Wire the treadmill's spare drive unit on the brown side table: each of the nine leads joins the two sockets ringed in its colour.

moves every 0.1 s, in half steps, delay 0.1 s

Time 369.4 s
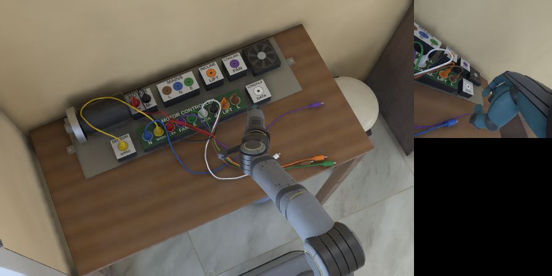C570 R534821373521596519506479598011t515523590i514556592m505537562e554739280

R611510454481488454500
R607524454482486456500
R597546458484484456500
R586564463486482456500
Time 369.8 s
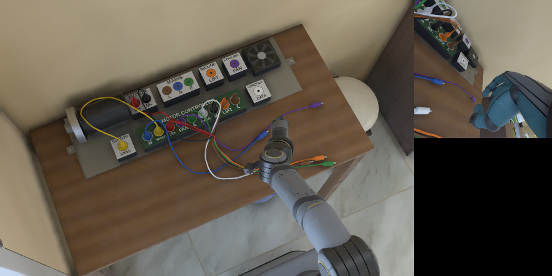C570 R550824366540590514495487599011t515523590i514556592m505537562e559738275

R567580472486482456500
R549586479486482458500
R536582485489486467500
R529572488493490479500
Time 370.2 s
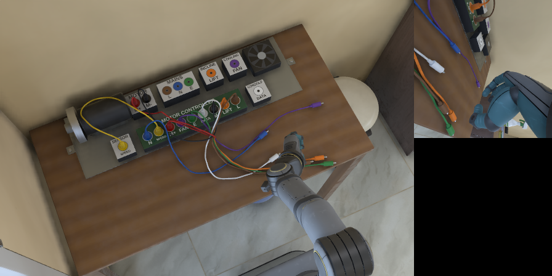C570 R560837362560579512483498599011t515523590i514556592m505537562e555739283

R519548493
hold
hold
hold
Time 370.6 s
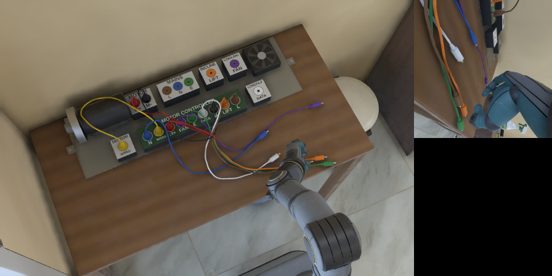C570 R563843361563577512481500598011t515523590i514556592m505537562e552741287

hold
R506518501500494500500t500501500i501498499
R510538503500488500500t500506498i501493497m500500498
R512554502500484500500t500502499i500497499m500500499
R510558503500484500500t500507497i501493497m500500498
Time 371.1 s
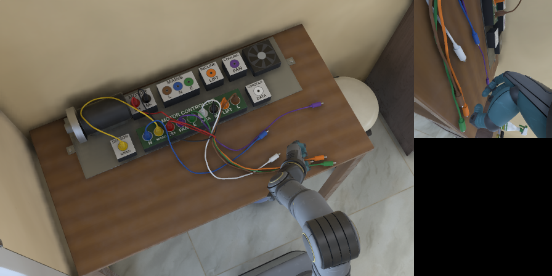C570 R564847361563576515477500597006t515526589i515552590m505537561e551743291

R506550501500488500500t500497502i500503502m500500501
R502540500t500497502i499504502
R500524500
R500512500
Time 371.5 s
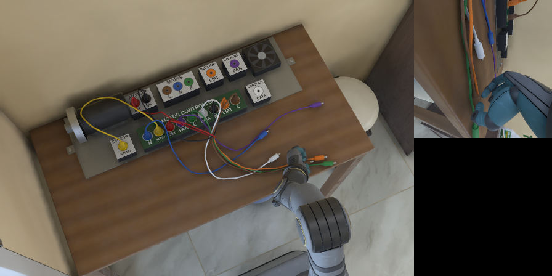C570 R565855362562576519471500596007t515525590i515554591m505536562e549746297

hold
hold
hold
R500498500t500505500i501495500
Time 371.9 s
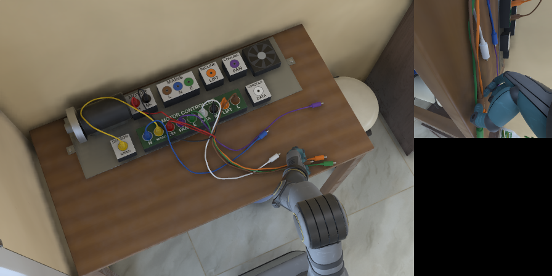C570 R564856362562576519471500596009t515524591i514555592m505537562e549746298

R500496500
Ri501495500
Rt500498500i501494500
Rt500498499
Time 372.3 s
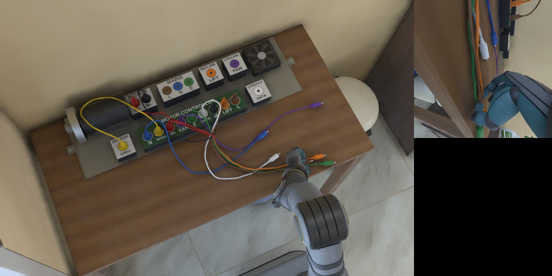C570 R564855361562576519471500596006t514526592i515551593m505537562e549746297

Rt500502498i500496498
Rt501510495i501493495m500500498
R500498502t502515493i502489493m500500497
R500486502t501515493i502489493
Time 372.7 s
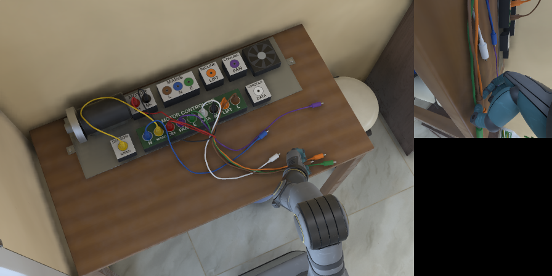C570 R564855362562576519471500596005t515525591i516548591m505537561e549746297

R499472504500496500500t501514493i502489494m500500497
R498464512500484500500t501512494i500491495
R495468521500472500500i499492496m500500497
R492478529500462500500t500506498i500497500
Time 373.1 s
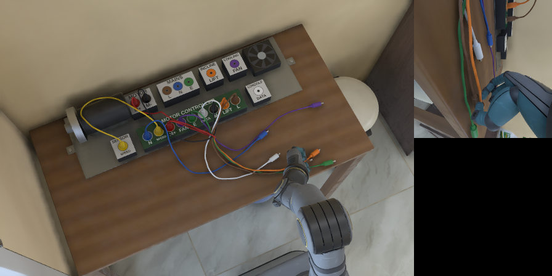C570 R564851363560576523464500593000t515533588i517542588m505537557e552743293

R489488534500456500500t500506498i500495499m500500497
R489498534500456500500t500500503i500499503m500500506
R493500523500470500500t500502502i500500502
Rt500503501
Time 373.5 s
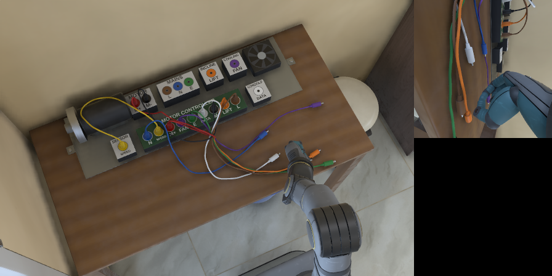C570 R562849368554576536445500584000t515533590i516542591m506536558e555743294

Rt500502499i500498499
R500500502500498500500t500502498m500500499
Rm500500497
hold
